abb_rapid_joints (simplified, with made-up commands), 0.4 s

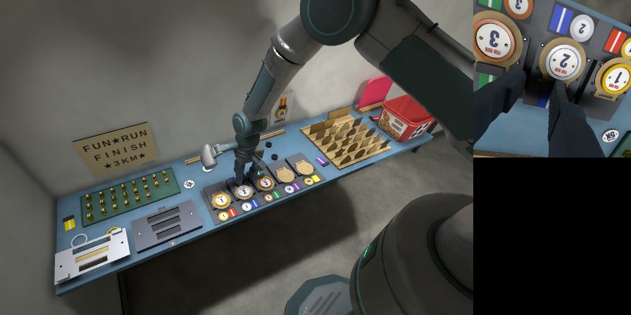R joints -4 61 97 16 21 5, 589 67 38, 3 10 -99, 27 96 11, 36. Torso joints 211. Base. Camera 195 440 733, 51 -46 -73, -67 -74 0
MoveAbsJ [-4.3,60.8,97.0,16.2,20.6,4.7], v10, fine, tool0;
g_MoveTo 36.2;
Set_torso [210.8];
Set_base [0.0,0.0,0.0];

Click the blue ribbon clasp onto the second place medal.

MoveAbsJ [-4.4,60.3,97.4,16.0,20.7,4.9], v10, fine, tool0;
